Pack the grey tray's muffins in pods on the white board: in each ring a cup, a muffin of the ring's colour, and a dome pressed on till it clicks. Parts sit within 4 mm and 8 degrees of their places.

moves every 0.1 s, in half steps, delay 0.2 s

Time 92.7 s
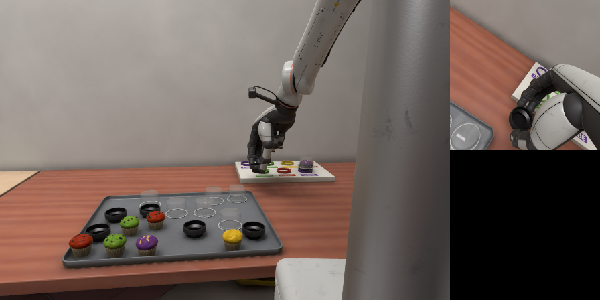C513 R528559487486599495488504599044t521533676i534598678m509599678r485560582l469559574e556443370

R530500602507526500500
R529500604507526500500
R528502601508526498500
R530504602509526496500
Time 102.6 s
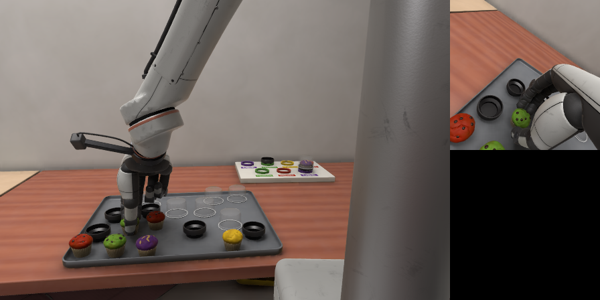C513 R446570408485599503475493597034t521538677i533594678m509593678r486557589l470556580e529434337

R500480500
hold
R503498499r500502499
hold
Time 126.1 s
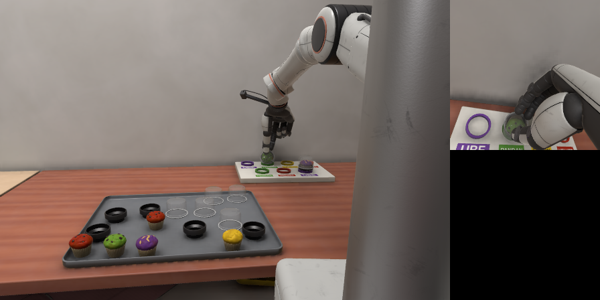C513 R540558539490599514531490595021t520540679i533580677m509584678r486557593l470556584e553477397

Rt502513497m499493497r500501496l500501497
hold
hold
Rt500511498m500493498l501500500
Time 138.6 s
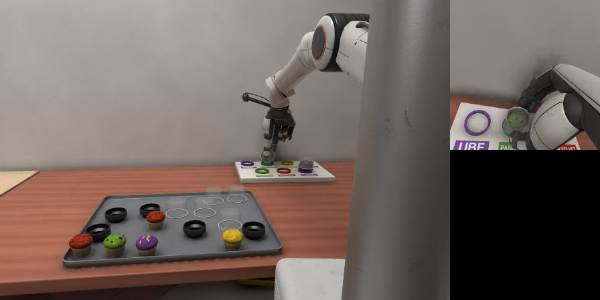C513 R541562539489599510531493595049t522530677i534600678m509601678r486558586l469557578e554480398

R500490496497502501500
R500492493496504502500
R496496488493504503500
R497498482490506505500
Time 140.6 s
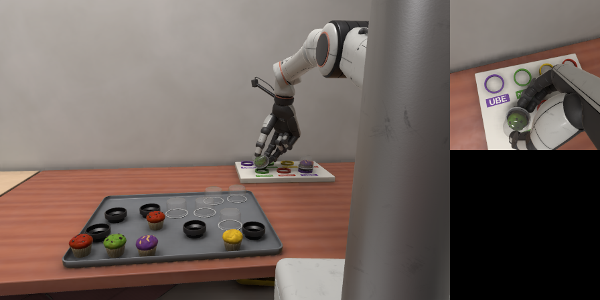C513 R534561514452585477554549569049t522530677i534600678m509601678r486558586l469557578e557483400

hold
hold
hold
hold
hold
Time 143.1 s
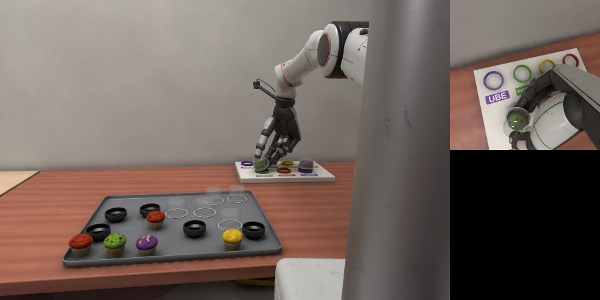C513 R534563514452584476554550568049t522530677i534600678m509601678r486558586l469557578e557483400

Ri500499500
hold
hold
hold
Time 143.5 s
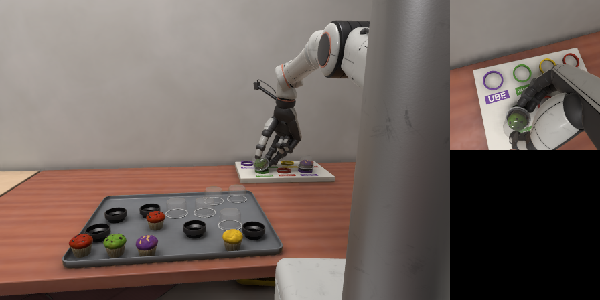C513 R534563514452584476554550568049t521530677i534600678m509601678r486558586l469557578e557483400

hold
Rt500504499
Rt500502500m500499500
Rt500499500i500501500m500501500
hold
Rt500498500i500502500m500502500
R499500497t500498500i500503500m500503500
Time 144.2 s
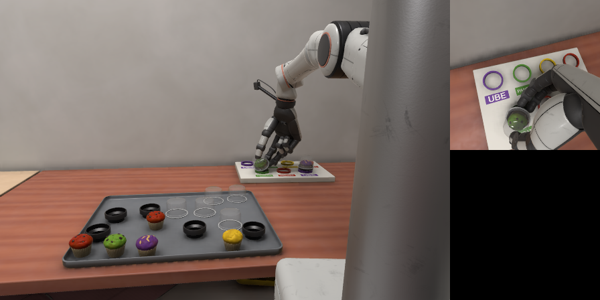C513 R534563514452584476554550568051t521529677i534600678m509601678r486558586l469557578e557483400

Rt500496500i500504500m500504500
Rt500493500i500512500m500508500r500500503l500500502
Rt500495500i500509500r500498504l501498504
Ri500505500r500499506
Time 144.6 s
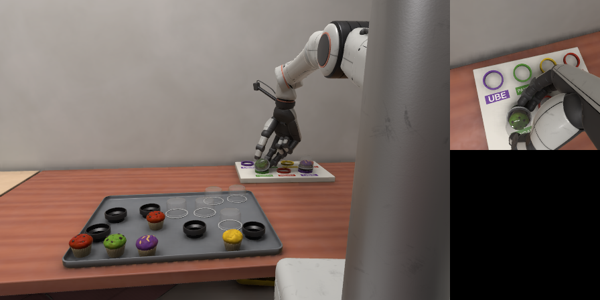C513 R534564514452584476554550568058t521526677i534604678m509605678r486558586l469557578e557483400

Rr500499504l501499503
Rr500500503l500500502
Rr500500502l500500502
Rl500501502
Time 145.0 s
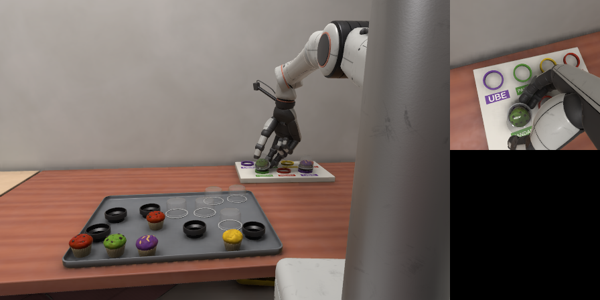C513 R534563514452584476554550568068t521522677i534611678m509611678r486557592l470555582e557483400

hold
hold
R508494502
R513492505501500498500
R508490502507500492500
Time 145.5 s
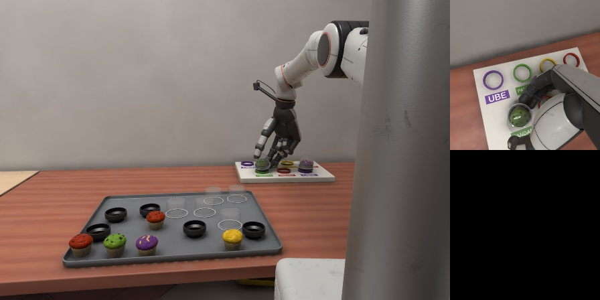C513 R534563514452584476554550568068t521521677i534611678m509611678r486557593l469556585e557484400

R496490495514498485500
R490486489518496478500
R491488488520496475500
R489490487524494472500
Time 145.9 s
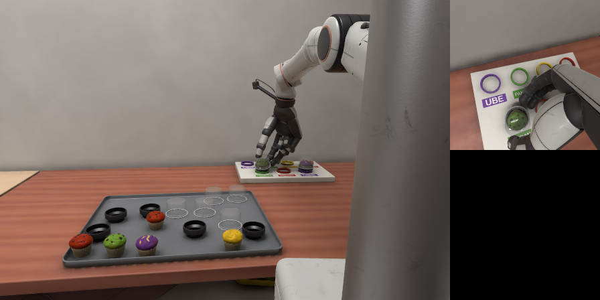C513 R535562515459589481556541572068t521522677i534611678m509611678r486557593l469556585e555475396

R489494484524494472500
R488496486524496472500
R488498488523496469500
R490500489523494469500
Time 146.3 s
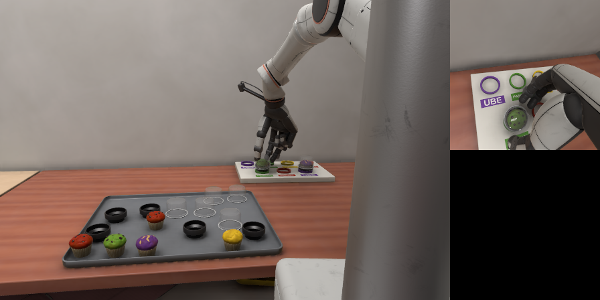C513 R534561513478597496559516579068t521522677i534611678m509611678r486557593l469556585e549462387

R490502489525494471500
R491502492525496471500
R491504492522496471500
R492504493520496475500
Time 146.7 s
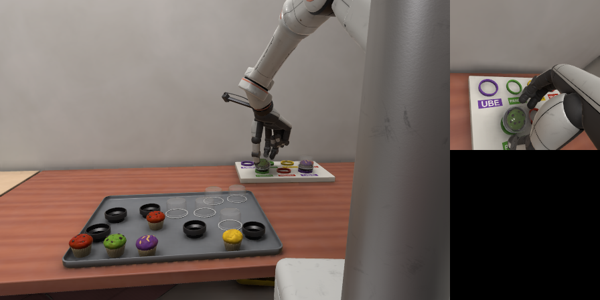C513 R532562512499599514557489582068t521522677i534611678m509611678r486557593l469556585e543457383

R496504495518496478500
R496504495515496483500
R498502496511498490500
R499500497506500494500
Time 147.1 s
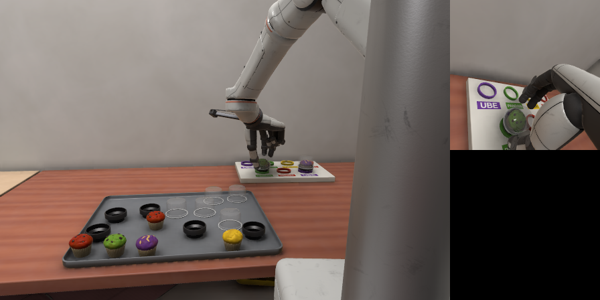C513 R531563512516595528550468580068t521522677i534611678m509611678r486557593l469556585e538458381

hold
hold
R504498498
hold
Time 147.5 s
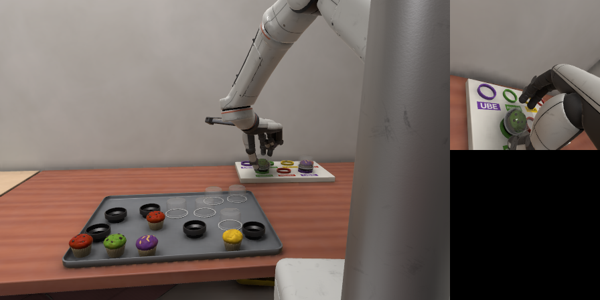C513 R531563512519593531548463579068t521522677i534611678m509611678r486557593l469556585e538458382

hold
Rt501505500i500494500m500495500
hold
Rt500505500i500494500m500495500
Rt500504500i500494500m500495500
Rt500504500i500493500m500495500
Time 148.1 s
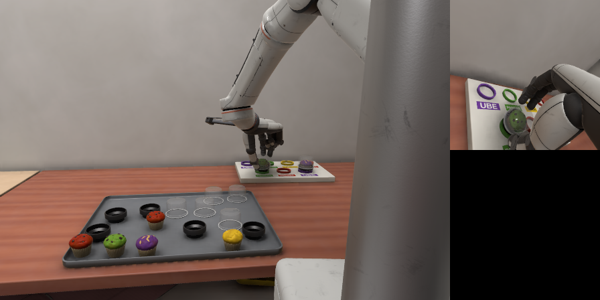C513 R531563511519593531549463579059t521526677i534606678m509607678r486557593l469556585e538458382

Rt500504500i500493500m500495500
Rt500504500i500493500m500495500
Rt500505500i500497500m500495500
Rt500500499i499499499m500495500
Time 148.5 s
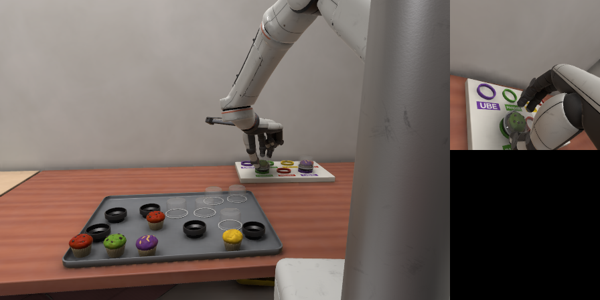C513 R531563511519593531549463579049t521529677i534599679m509601678r486557593l469556585e538458382

Rt500501500i499496499m500499500
Rt500505499i499494499m500499499r500500499l501500499
Rt501509499i500494499m500499499r500500496l501501496
Rm500498499
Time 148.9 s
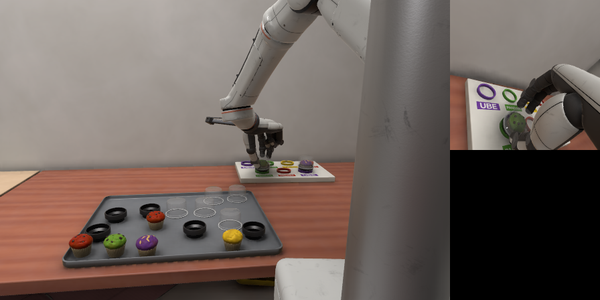C513 R531563511519593531549463579047t521529677i534597678m509598678r486557593l470556585e538458382

Rr500500496l501501496
Rr500500496l501501497
Rr500501496l500501497
Rr500501496l500501497
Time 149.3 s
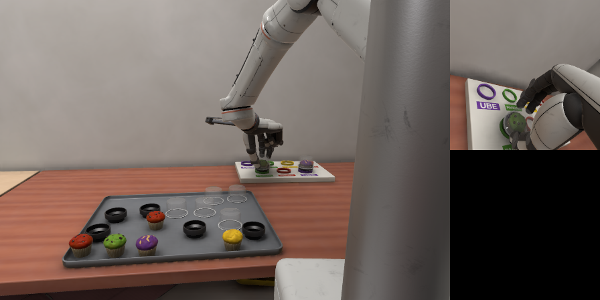C513 R531563511519593531549463579046t521530677i534597678m509598678r486557588l470557579e538458382

R501496498r500501496l500501497
R502492497
R502492497497500501500r500501497l500500497
R501494498493500503500
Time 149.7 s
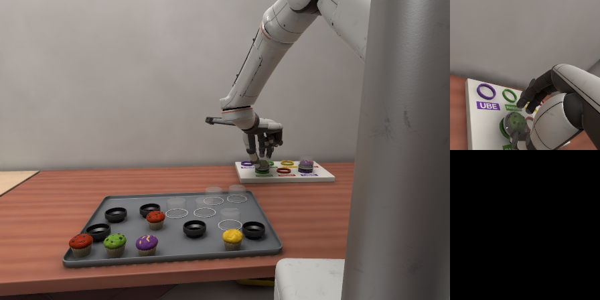C513 R531563511519593531549463579046t521530677i534597678m509598678r486558584l469558576e538458381

R503496502489500507500r499502498
R507496504484500511500
R510498506480500514500
R509502508476500516500
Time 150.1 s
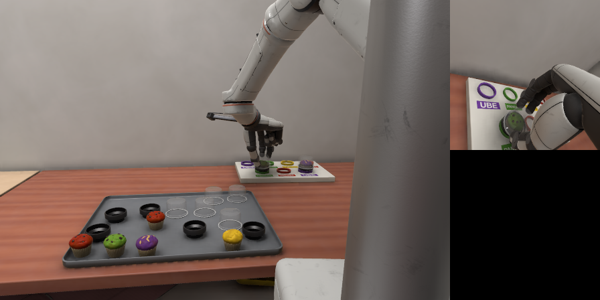C513 R531562512515596524550472582046t521530677i534597678m509598678r486559581l469558574e539458382

R508504510477500514500
R507506509481500512500
R507506504487500511500
R504504500491498507500
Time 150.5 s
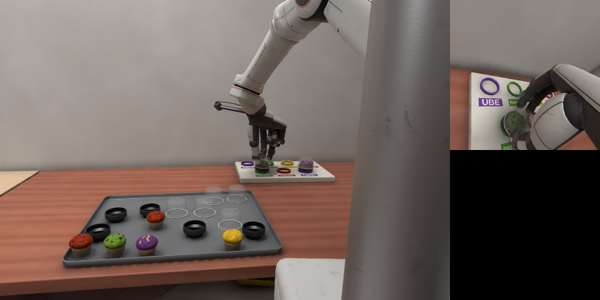C513 R532563513505600508552491585045t521530677i535596678m509597678r486560581l469558574e542462386

R503500499495498504500
hold
hold
R501500498
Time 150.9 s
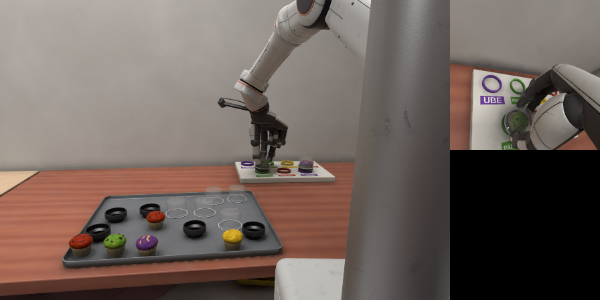C513 R533564514502600503552496585045t522531677i535597678m509598678r486560581l469558574e544463387

hold
hold
hold
R503498499
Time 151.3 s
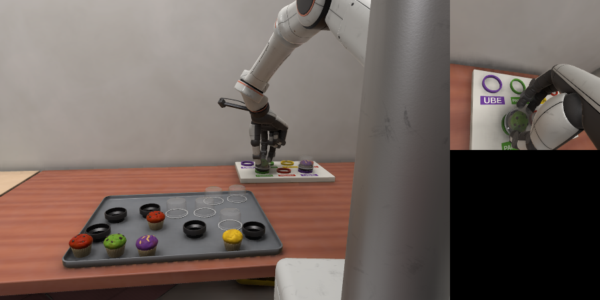C513 R532564514502600503552496585045t522531677i535596678m509598678r486560581l469558574e544463387

R502496501
R503498502
R503500502
R502504501
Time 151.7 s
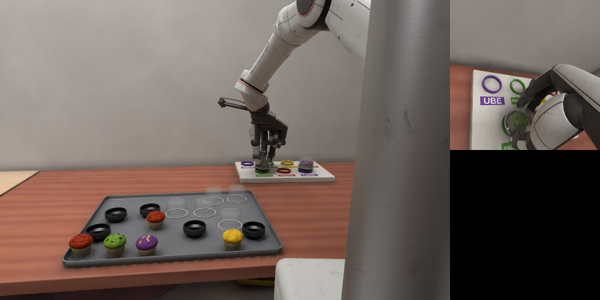C513 R533564514502600503552496585045t522531677i535596678m509598678r486560581l469558574e544464388

R501506498
hold
hold
R501500498t500504500i499498500m500499500
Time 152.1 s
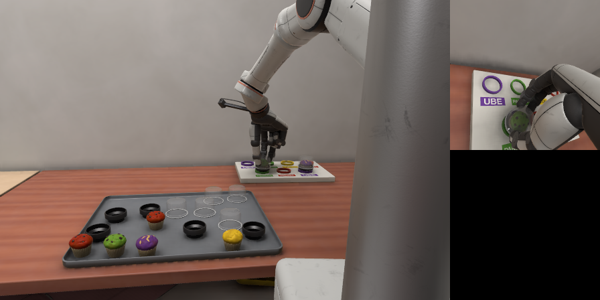C513 R532564515502600503552496585045t521530677i534597678m509598678r486560581l469558574e543464388

R501498498t500501500i500499500m500499500
Rt500499500i500501500m500501500
R502498497t500498500i500502500m500502500
Rt500498500i500503500m500503500
Rt500497500i500503500m500503500
Ri500504500m500504500r500500501l500500501
Rt500499500i500505500m500504500r500499503l500499502
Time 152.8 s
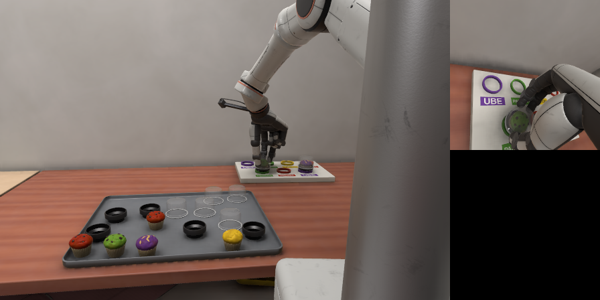C513 R533565514502600503552496585050t521528677i535599678m509600678r486560581l469558574e544464388

Rt500501500i499504500r501496505l501496505
Rr500498508l501498507
R503494499l501500505
R503482499t500501500r500501505l501501504
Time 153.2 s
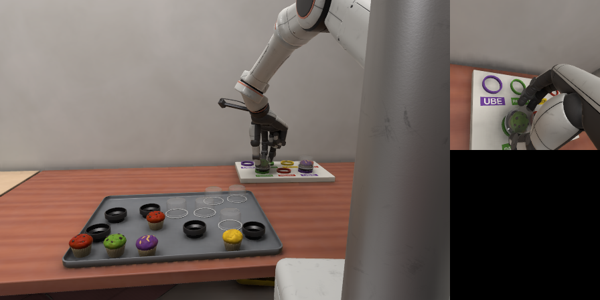C513 R533564514502600503552496585056t521527677i534604678m509604678r486557585l469555577e544464388

R499464495r500500503
R485446479r500500503l500500502
R467438462502498501500l500500502
R446452442503494502500r500500502
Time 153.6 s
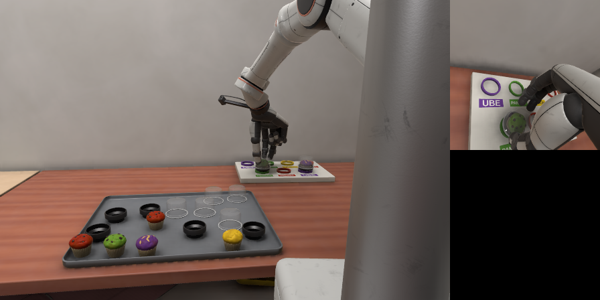C513 R532559514502600503552496585055t521528677i534605678m509605678r486557592l470556583e543460385

R432476427501494503500
R426496421501494503500
R425502420501494503500
R426506418501494503500
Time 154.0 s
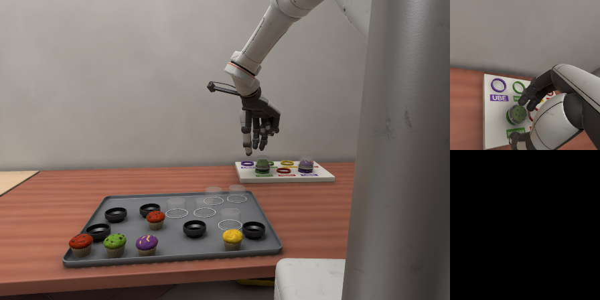C513 R519551501500600506549495587055t521528677i534605678m509605678r486557594l469556584e540449374

R427506419501492503500
R427508419500492504500
R425508420500494504500
R426508421500494504500
